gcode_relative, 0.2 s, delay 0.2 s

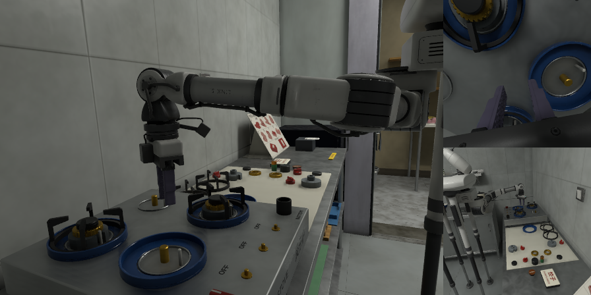R 691 419 177, 1 1 -100, -80 60 0, 33. Base. Camera 334 866 372, 44 -88 -18, -90 -44 -5

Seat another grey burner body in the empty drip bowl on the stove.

G91 G1 X-13.0 Y-45.4 Z3.3 A0.2 B0.2 C-6.7 S44.6
